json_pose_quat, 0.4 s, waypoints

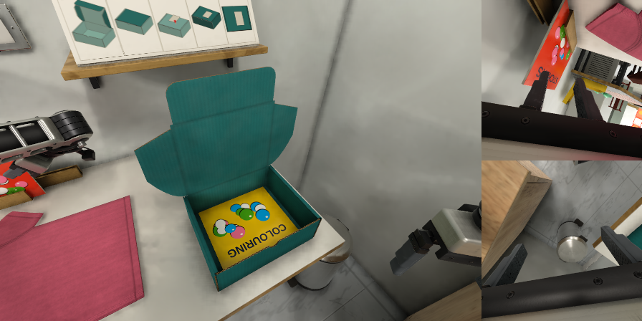R 314 -255 928, 0 0 -100, 0 100 0, 110. L 376 624 931, -21 85 -49, -92 -34 -19, 38. Base. Head 12 40. Camera 125 18 1262, 75 16 -65, 21 -98 0
{"right": {"position": [0.314, -0.255, 0.928], "rotation": [0.001, 0.000, -1.000, 0.000], "gripper": 0.110}, "left": {"position": [0.376, 0.624, 0.931], "rotation": [0.354, -0.736, 0.451, 0.361], "gripper": 0.038}, "base": [0.000, 0.000, 0.000], "head": [0.209, 0.699]}

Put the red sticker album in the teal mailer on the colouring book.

{"right": {"position": [0.312, -0.255, 0.928], "rotation": [0.000, 0.000, -1.000, 0.000]}, "left": {"position": [0.375, 0.624, 0.932], "rotation": [0.354, -0.736, 0.451, 0.360]}, "base": [0.013, 0.000, 0.000]}
